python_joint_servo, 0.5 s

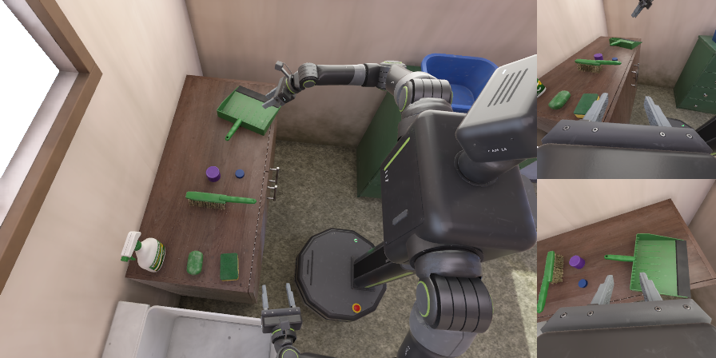R joints -6 54 106 45 -52 25, 500 -479 1081, 67 0 -74, -13 -98 -13, 47. L joints -8 29 100 -86 75 -88, 392 213 1039, 22 -89 -40, -98 -20 -10, 64. Torso joints 941. Camera 423 306 2028, 3 -43 -90, -99 -11 2
right.servo_j([-0.106, 0.945, 1.843, 0.778, -0.903, 0.429])
right.gripper.move(0.047)
left.servo_j([-0.132, 0.508, 1.752, -1.504, 1.310, -1.530])
left.gripper.move(0.064)
torso.move(0.941)

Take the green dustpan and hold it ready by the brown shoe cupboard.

right.servo_j([0.032, 0.535, 1.449, 0.221, -0.631, 0.456])
left.servo_j([-0.292, 0.329, 1.937, -1.772, 1.473, -1.575])
left.gripper.move(0.058)
